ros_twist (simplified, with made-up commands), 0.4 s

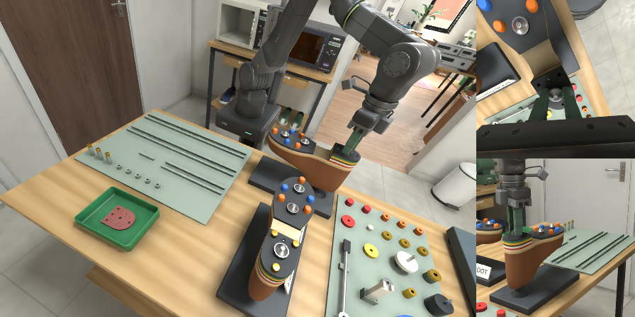R 419 417 223, 0 0 -100, -93 38 0, 22. Base. Camera 982 286 541, -72 -22 -66, -42 89 15

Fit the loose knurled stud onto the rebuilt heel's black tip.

twist: {linear: {x: 0.000, y: 0.000, z: 0.000}, angular: {x: 0.01, y: -0.02, z: 0.01}}
gripper: {position: 0.037}
cmd_vel: {linear: {x: 0.000, y: 0.000}, angular: {z: 0.000}}
